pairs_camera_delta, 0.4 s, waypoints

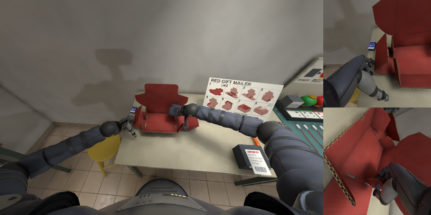R 96 54 772, 19 22 96, -96 -17 23, 0, tips 16 36 105, 20 50 106, 6 46 60, -10 43 56, -22 42 51. L -180 133 699, 40 57 72, 32 65 -69, 71, tips 15 12 123, 15 -105 124, 6 -44 74, -10 -40 65, -21 -39 59. Base. Head 0 50. Camera 1442, 0 -64 -76

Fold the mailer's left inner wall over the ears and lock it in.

R: position x=+5 y=+17 z=+16 rotation rx=-1.3 ry=+0.5 rz=-0.3 thumb thumb_x=+5 thumb_y=+21 thumb_z=-13 index index_x=+4 index_y=-17 index_z=-12 middle middle_x=+0 middle_y=-1 middle_z=+2 ring ring_x=+0 ring_y=+0 ring_z=+0 little little_x=+1 little_y=+0 little_z=+0 | L: position x=+19 y=-7 z=-5 rotation rx=+1.2 ry=-10.0 rz=-3.9 grip=+1 thumb thumb_x=+1 thumb_y=+0 thumb_z=+0 index index_x=+0 index_y=-1 index_z=+0 middle middle_x=+0 middle_y=+0 middle_z=-1 ring ring_x=+0 ring_y=+0 ring_z=+0 little little_x=+0 little_y=+0 little_z=+0 | base forward=+0 left=+0 turn_left=+0.0 | head pan=+0.1 tilt=-0.1
